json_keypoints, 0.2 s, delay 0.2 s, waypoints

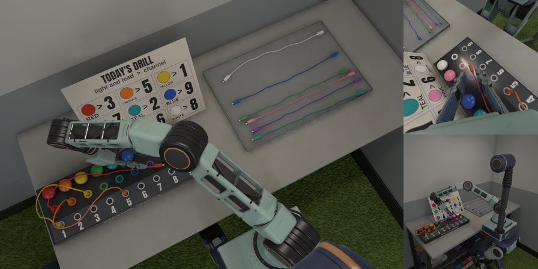R 454 260 120, -28 -52 -80, -88 47 0, 29. Base. Camera 88 214 1178, 31 -15 -94, -45 -89 -1
{"arm": {"points": [487.5, 323.0, 216.2, 475.7, 248.7, 119.6, 432.4, 271.5, 119.7]}, "base": [0.0, 0.0, 0.000]}

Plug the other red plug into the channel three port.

{"arm": {"points": [482.6, 313.5, 206.8, 471.2, 239.8, 109.6, 427.9, 262.6, 109.7]}, "base": [0.0, 0.4, 0.000]}
